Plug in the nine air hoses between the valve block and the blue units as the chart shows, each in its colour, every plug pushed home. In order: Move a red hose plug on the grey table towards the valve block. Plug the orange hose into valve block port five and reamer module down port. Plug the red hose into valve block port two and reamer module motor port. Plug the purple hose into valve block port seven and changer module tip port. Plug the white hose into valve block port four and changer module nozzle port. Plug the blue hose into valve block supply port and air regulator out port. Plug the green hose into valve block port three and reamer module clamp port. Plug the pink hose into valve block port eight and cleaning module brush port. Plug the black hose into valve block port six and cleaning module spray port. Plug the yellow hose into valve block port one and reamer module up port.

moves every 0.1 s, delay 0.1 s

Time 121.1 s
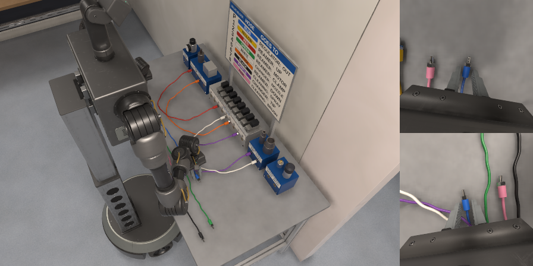C554 R494854443516595473414500449014e473792383 L411855596488597523590500543019e359793533

hold
hold
hold
hold
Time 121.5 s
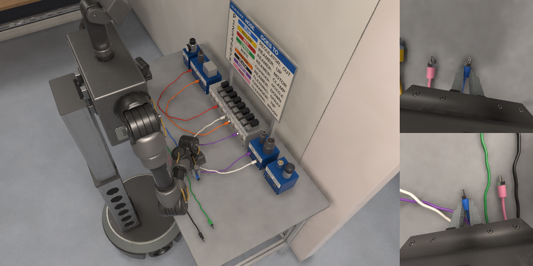C554 R494854443516595473414500449013e473792383 L411855596489596524590500543014e359793533

R496494499 L499493500
R491486497501499500500 L497485500
R481477496501498500500 L493476502500501500500
R472474496501497499500 L489472505500502500500
R461476503502496499500 L484474513500504501500
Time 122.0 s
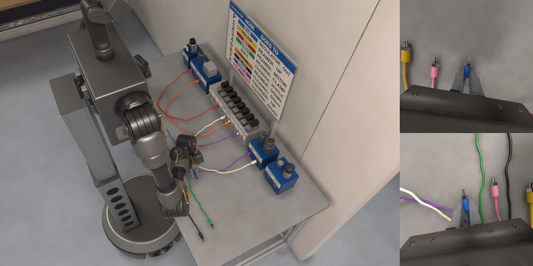C554 R491849442516595474414501448013e474790380 L410849596489597524591500542014e358793532

R454480511504494499500 L480480522500505501500
R453485524505491499500 L479485535500506501500
R459488535506489498500 L481488544499507501500
R467491543508487498500 L486491547499510502500
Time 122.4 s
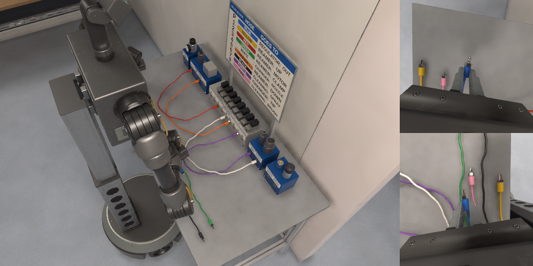C554 R471840448522596482421507439013e479791385 L401840607491597524594500535014e370797528

R476494544510485498500 L491494544500512503500
R485496541511483498500 L496495536501513503500
R491497537511483498500 L501496528501513502500
R497498534510483498500 L506497520500513501500
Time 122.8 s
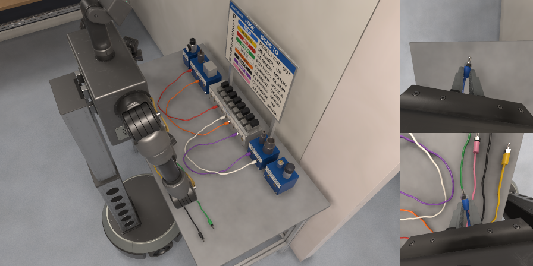C554 R462838465527596500436519426013e483792396 L398838623492597524598503519014e379798538

R500498532510482499500 L509497515500513501500
R503499533510482500500 L512498512500514501500
R505499533510482500500 L514499510500515501500
R507499533509482500500 L517499507500515501500
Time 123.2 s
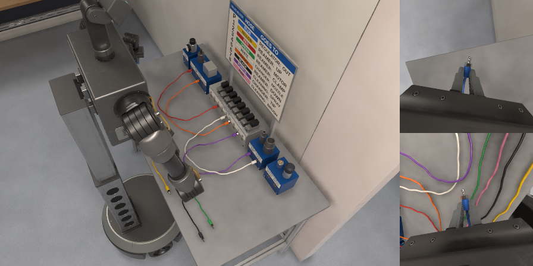C554 R462837477527595518453529417013e488791401 L401837628495597525600504502014e384798541

R510499534509482500500 L519499504500515501500
R513499536509482500500 L522499502500516500500
R515499538509481499500 L525500500500518500500
R517499542508481499500 L529500499500519500500
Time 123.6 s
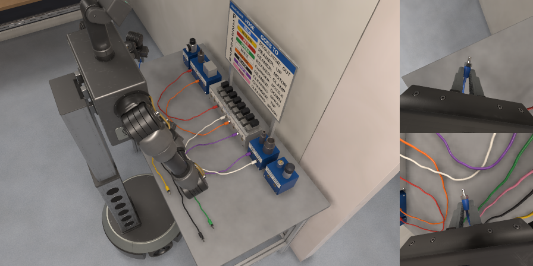C554 R467837492519591537478541411013e490791403 L410837631501597526597505477014e391799543

R519499545507481498500 L531500499500519499500
R520500546505483498500 L532501500500519498500
R522499549505483497500e504501537 L534501500500520498500
R522500550504485497500e516495541 L537501500499520499500
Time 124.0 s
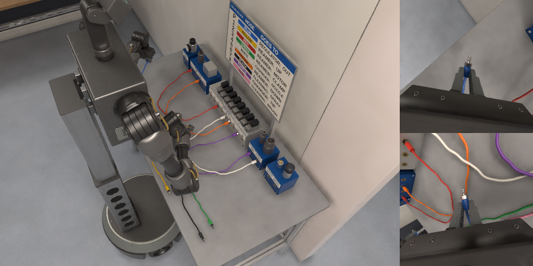C554 R474837511510587549502549413013e483794412 L423837630509596525587504452014e400798544

R523500552504486496500e522490544 L537500499499520498500
R523500553503487495500e520487546 L538500499498520498500
R523499553503488495500e519484546 L537500499498519498500
R524500553503490494500e517481546 L538501500498518498500
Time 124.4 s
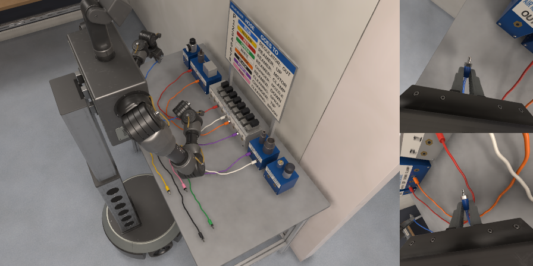C554 R483837532505584554522552418013e491789430 L438837630517597519571501429014e410796547

R525502552503491494500e515480546 L538503501498517498500
R526504548502493495500e512480544 L538505502498515498500
R526506541502495496500e508481539 L535507504499512498500
R525509532502496497500e505482532 L531509506499509498500
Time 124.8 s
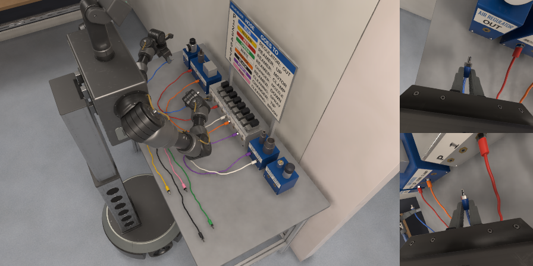C554 R492838550504582557534553422013e495783444 L452838631523597512555498416014e416794551

R523511522 L526510507499506499500
R518511513501499499500 L519510507
R513509507 L514508506500501500500
R507505503500500499500 L507504504
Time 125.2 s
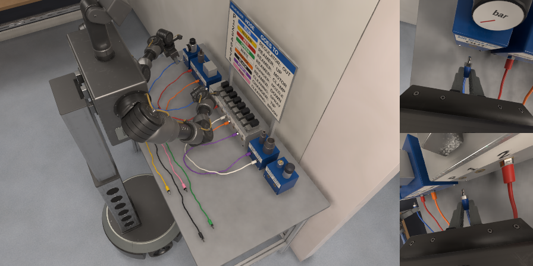C554 R501843561504580559539553425013e497776456 L463843634525596509546496411014e419790559

R503501500
hold
hold
L500500499
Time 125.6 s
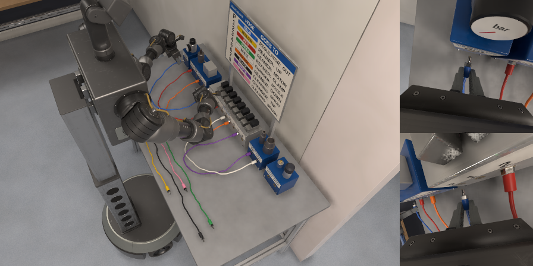C554 R502843562505581559539553425013e497776457 L464844635525596509546496411014e419790560

hold
hold
R500500500
R502500501 L502500500
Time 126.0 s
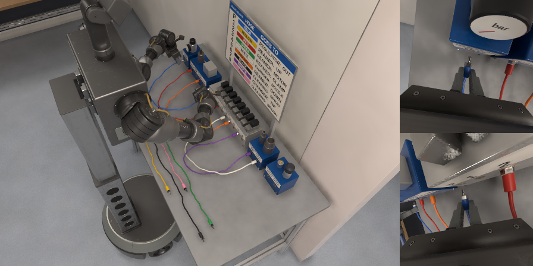C554 R503843562505581559539553425013e497776457 L465844635525596509546496411014e419790560

R504500502 L504500501
R506500502 L505500502
R506500502 L505500502
R506500503 L505499502
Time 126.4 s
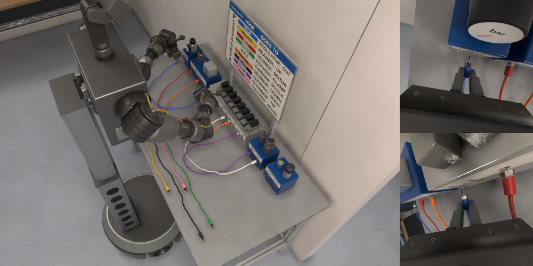C554 R504843562505581559539553425013e497775458 L466844635525596509546496411014e420790561

R505500503 L505499502
R505499503 L505499503
R506500502 L505500503
R506500503 L506499503
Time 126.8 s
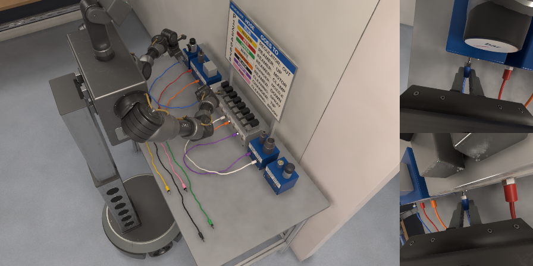C554 R506843563504581559539553425013e497774460 L468844636525597508546496411014e420789563

R507500503 L507499504
R508500504 L508499504
R509500504 L508499504501500499500
R510500505 L509499505
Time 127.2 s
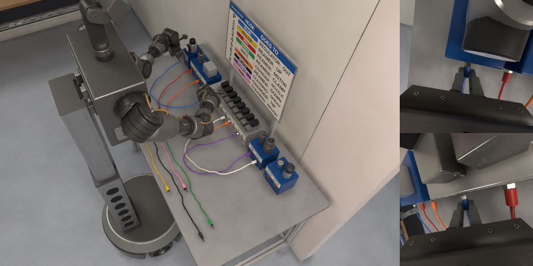C554 R507843564504581559540553425013e497772462 L469844637524597508546496411014e421788565

R512500506 L510499506
R513500507 L512499506
R512500506 L512499507
R513500507 L511499506
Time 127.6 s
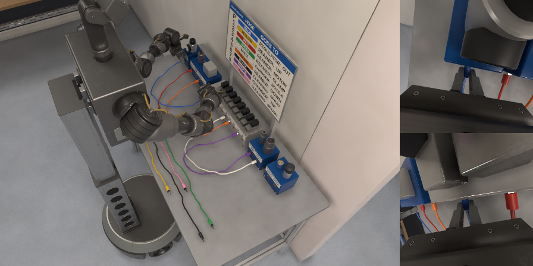C554 R508843564503581558540552425013e497771463 L470844637524597508546496411014e421787566

hold
L511499506
R513500507
hold
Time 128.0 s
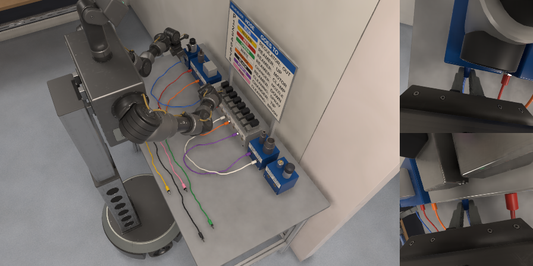C554 R508843564503581558540552425013e497771464 L470844637523597508546496411014e421787567

hold
R508500505 L507499504
R503500502 L502499501
R500500500 L499499499
R497500498 L497499498
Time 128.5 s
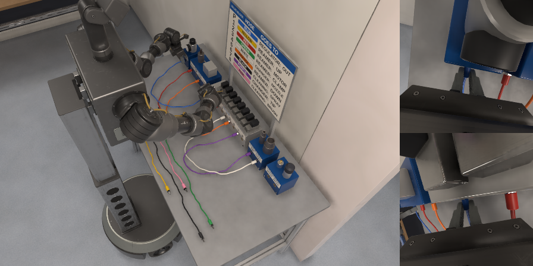C554 R508843564504581558539552424013e497772461 L470844637524597508546496411014e421788564

R497500497
R497500498 L497499498
L497498498
hold
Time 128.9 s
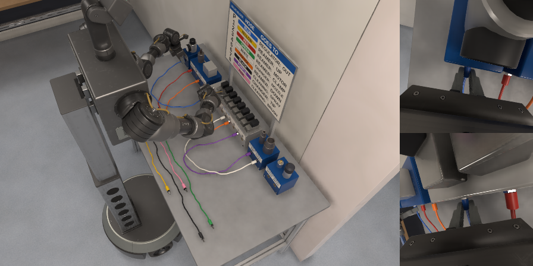C554 R508844565505580559539553425013e497773461 L470844637525596509546496411014e421788564

L496498498
R499499499500500500500 L499499499500500500500 B500500500
hold
hold
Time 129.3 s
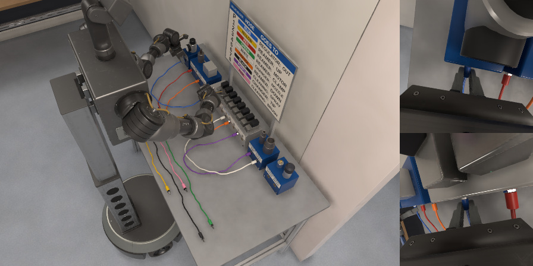C554 R508844565505580559539553425013e497773461 L470844637526596509546496411014e421788564

hold
R500500500 L500499500
hold
hold
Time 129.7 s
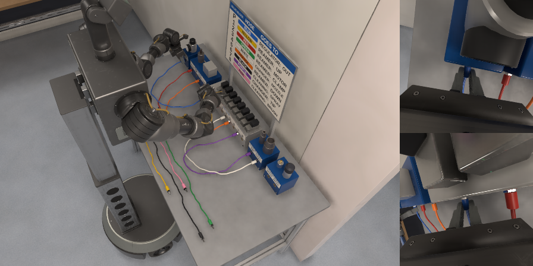C554 R508844565505580559539553425013e497773461 L470844637525596509546496411014e421788564

hold
L500500500
hold
hold
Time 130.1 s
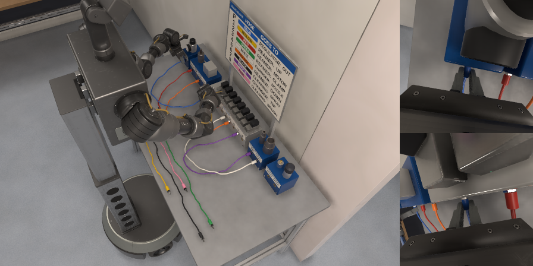C554 R508844565505580559539553425013e497773461 L470844637525596509546496411014e421788564

hold
R500500500500500500514 L500500500500500500514
R500500500500500500509 L500500500500500500509
hold
hold
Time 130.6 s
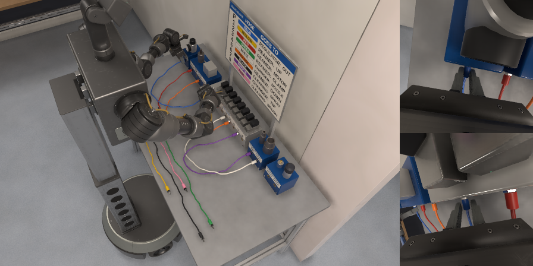C554 R508844565505581559539553425027e497773461 L470844637525596509546496411023e421788564

hold
R498494495 L497494498
R495487488499501500500 L493487496
R487481480498504499500 L489481494501497501500
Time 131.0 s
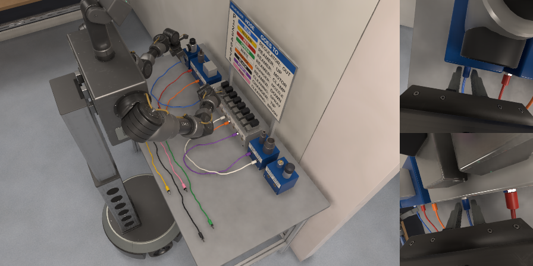C554 R508842564505581559539553425022e498774458 L470843637525596509546496411023e421789563

R479478475497507498500 L486478492502494501500
R478482464495511497500 L480481489503490501500
R481490453493514497500e492521465 L475487485504487502500
R489497443492516497500e491520461 L475494478504485503500
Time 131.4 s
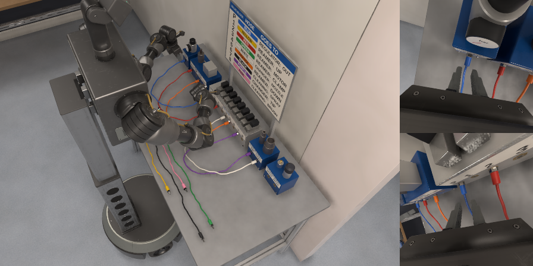C554 R500835551514583553531547418022e496782445 L463835634523596515555500416023e417793555

R497500439492517497503e490518460 L479497472504484503503
R503503437492517498500e487517460 L483500467504484503500
R504504436491517498500e484517461 L485501465503484503500
R504503436491516499500e480516461 L486503464503484502500
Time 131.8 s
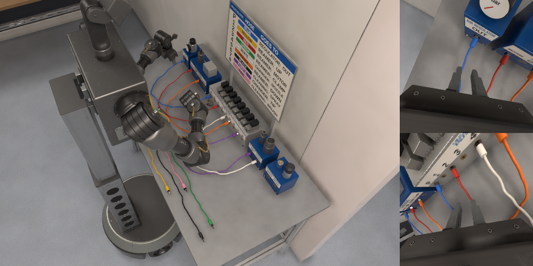C554 R499835527528588540513537408025e491789429 L455834622514596525572507431026e400798547

R503503436491516499500e477514461 L487503464502484502500
R504503436492517500500e476512461 L487503463502484502500
R503503437492517500500e477510461 L488502463501484502500
R504503437493517500500e478507461 L487503463500484501500
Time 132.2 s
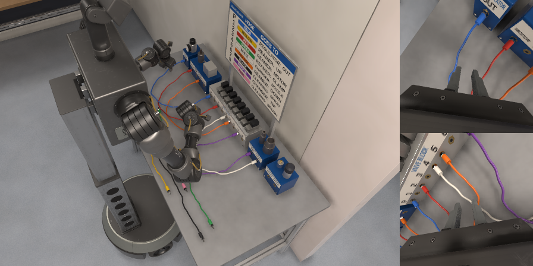C554 R501835502535591523492527404025e482794412 L450835607505595530585512449026e381796550

R504504436493516501500e478504461 L487503463500483501500
R504503436493516501500e478501460 L487503462500483500500
R503503436493516501500 L487503463499483499500
R503503437494516502500 L487503463499483499500
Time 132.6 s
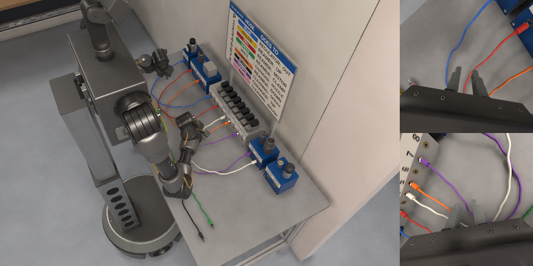C554 R502836476537593506470518406025e473795396 L444836592497595531595513471026e370793555

R503503437495516502500 L488502463499484498500
R503503437496516502500 L487502463499484497500
R504502437496516502500 L487502463499484497500
R503502438496516502500 L487502463499483496500
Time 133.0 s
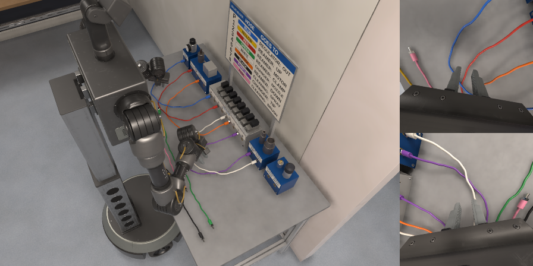C554 R504837451534594493450512414025e463792379 L439837576493595529599509493026e365791558

R503502439497516502500e472488467 L488502463499484495500
R503502438497516502500e468487470 L488503464499484495500
R503502439497515502500 L488503465500484494500
R503502439498515502500 L488504464500484494500
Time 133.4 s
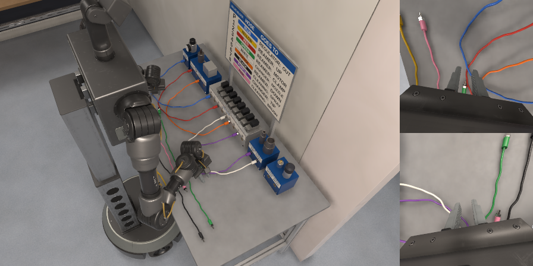C554 R505838426528594482432506427025e450787367 L434838561493596527599503516026e361789560

R503502440498515502500 L488504466500485494500
R503503443499515502500 L490505469500487494500
R503504447499514502500 L491506473501488495500
R502505454499511501500 L493506477501490496500
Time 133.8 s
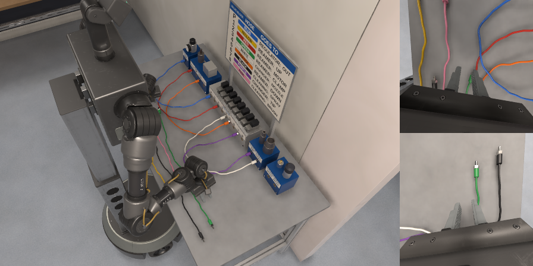C554 R506839402520595476418503443025e433785367 L429839548496596528593494535026e361787564

R503506462498509501500 L494506481501492496500
R503507471499506501500 L495505485500494497500
R502506479499504500500 L496504488500496498500
R500504489 L498503492
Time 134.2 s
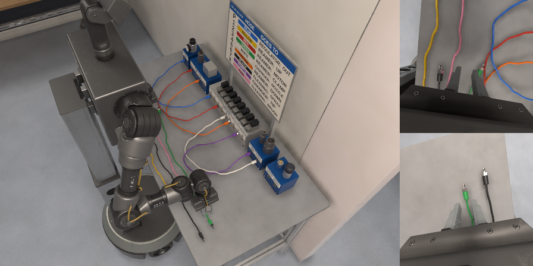C554 R507841387515595473412500453025e427787373 L427842541498596529589489545026e363787566

hold
R500500500500500500500
hold
hold
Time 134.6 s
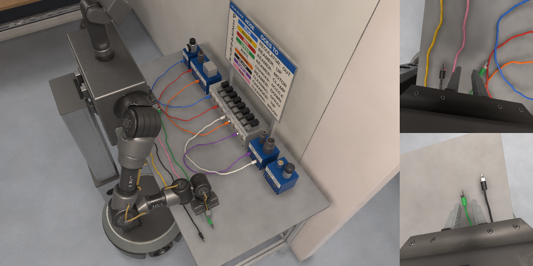C554 R507842385515595472411501454025e426786373 L427842539498596529588488545026e363787565

L505500502499503500500
L510500504498506500500
L517500507498511500500
L521500509499514500500
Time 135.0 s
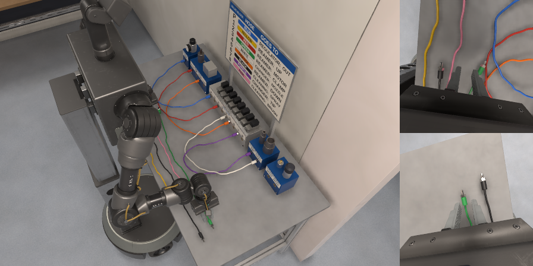C554 R507842385515595472411501454025e426786373 L430842540499596527591489541026e363788564

L523500509501514501500
L521500508503511502500
L517499507503508502500
L512499506502505501500
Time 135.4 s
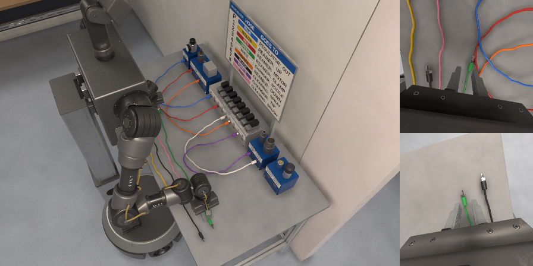C554 R507842386515595472411501454025e426786373 L438842544502596528597491524026e368790563

L507500503
R500500500 L503500501501501500500
hold
hold
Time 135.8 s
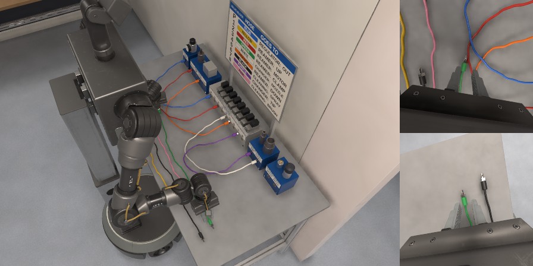C554 R507842386515595472411501453025e427787373 L441842545503595530598491520026e370790563

hold
R501504500 L500502496499499501500
R502508500 L501505492499499502500
R503514500500501501500 L501510488499498504500
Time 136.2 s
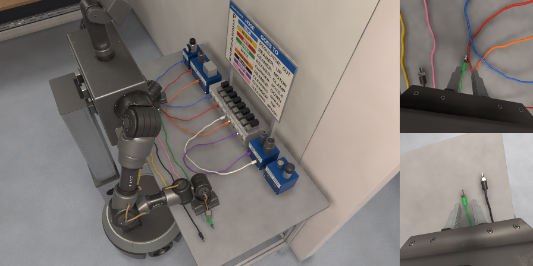C554 R508843386515595472411501454025e427787373 L441843543501596529597492521026e371791562

R504517500 L502514488499498505500
R504518501 L501517492499498505500
R503516501 L501518496499498504500
R502513501 L500516499
